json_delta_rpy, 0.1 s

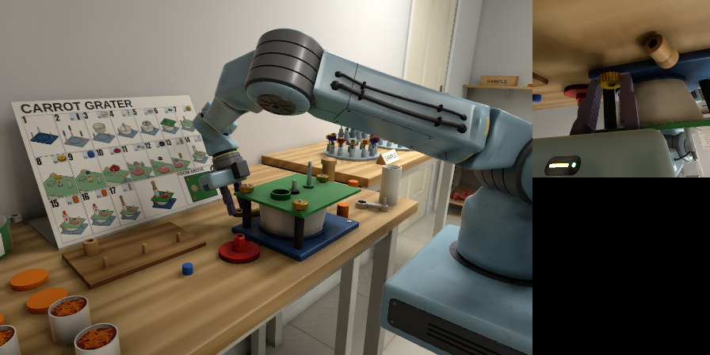R 537 162 43, -42 -1 -91, 1 -100 0, 24. Camera -3 691 328, 64 -72 -28, -75 -67 2

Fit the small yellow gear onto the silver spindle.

{"arm": {"position": {"x": -1.2, "y": -3.5, "z": 23.8}, "rotation": {"roll": 0.1, "pitch": -0.2, "yaw": 1.4}, "grip": 0.20}}
